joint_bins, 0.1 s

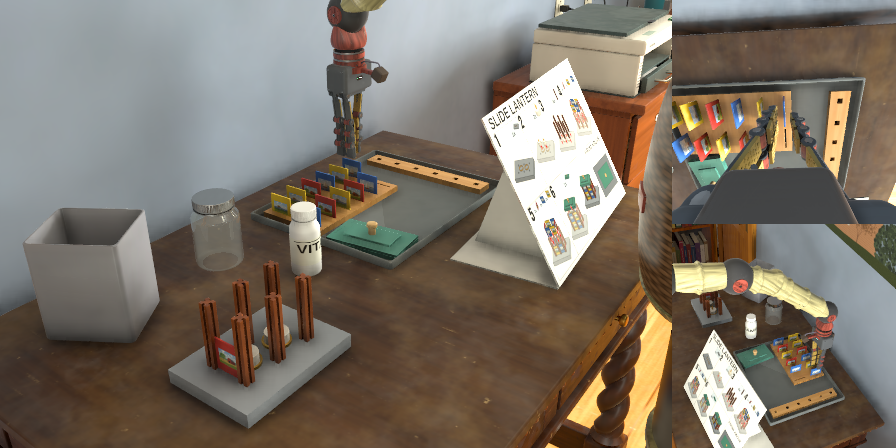R joints 26 70 18 41 0 51 -3, 744 -341 87, 0 0 -100, -38 -92 0, 20. Torso joints 399. Base. Camera 350 1041 629, 27 -85 -45, -96 -28 -3

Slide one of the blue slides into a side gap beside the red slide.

128 128 128 128 128 128 128 39 128 128 128 128
